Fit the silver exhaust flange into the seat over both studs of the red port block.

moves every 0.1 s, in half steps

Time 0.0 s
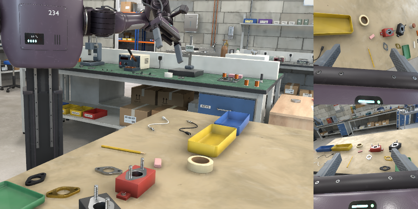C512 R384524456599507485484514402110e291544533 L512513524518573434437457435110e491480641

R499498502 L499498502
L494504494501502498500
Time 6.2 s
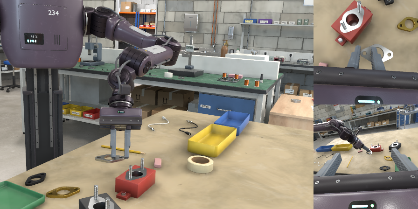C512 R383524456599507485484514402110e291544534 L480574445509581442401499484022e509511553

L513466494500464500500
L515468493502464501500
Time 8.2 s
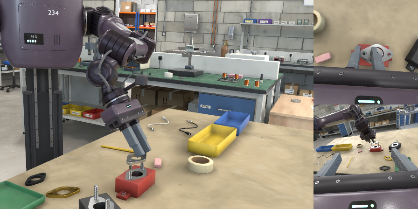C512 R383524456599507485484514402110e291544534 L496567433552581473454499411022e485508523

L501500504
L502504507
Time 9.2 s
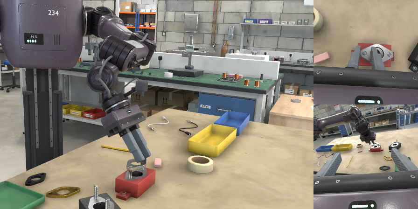C512 R383524456599507485484514402110e291544534 L496570433551581473454499411022e485509524

hold
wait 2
L501506504
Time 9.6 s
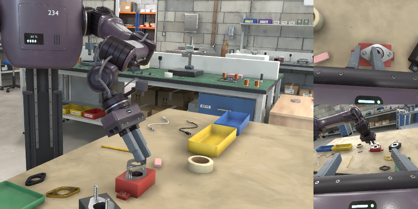C512 R383524456599507485484514402110e291544534 L496570433552581473454499411022e485509524

L501514504
L501520503
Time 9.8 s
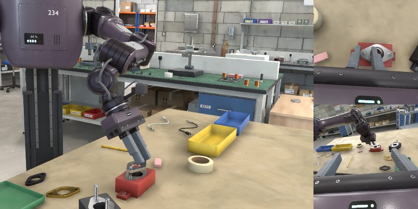C512 R383524456599507485484514402110e291544534 L496572433552581473454499411022e485510524

L501520503
L501516504
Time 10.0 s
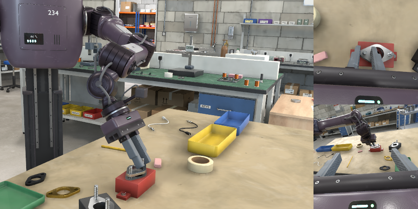C512 R383524456599507485484514402110e291544534 L496575433552581473454499411022e485510524

L499512504
L499506502
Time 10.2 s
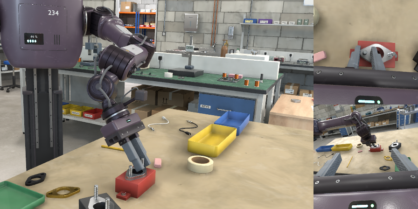C512 R383524456599507485484514402110e291544534 L496576433552581473454499411022e485511525

L501502503
hold
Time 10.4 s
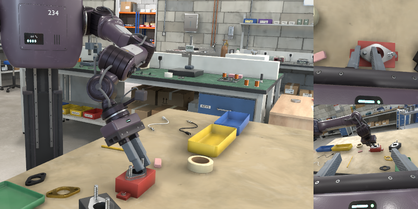C512 R383524456599507485484514402110e291544534 L496576433552581473454499411022e485511524

hold
L501504503500500500515
hold
